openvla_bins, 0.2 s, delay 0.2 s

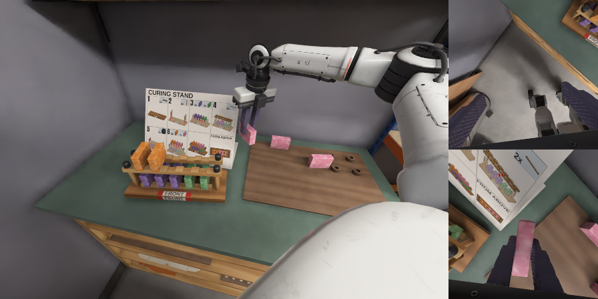R 86 -75 636, -6 68 74, 91 -27 32, 24. L -415 21 175, 0 77 64, 81 -38 45, 128. Base. Head -36 40. Camera 533, 0 -77 -64

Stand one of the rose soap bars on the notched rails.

94 133 113 128 140 138 0 128 128 128 128 128 128 255 128 128 128 128 128
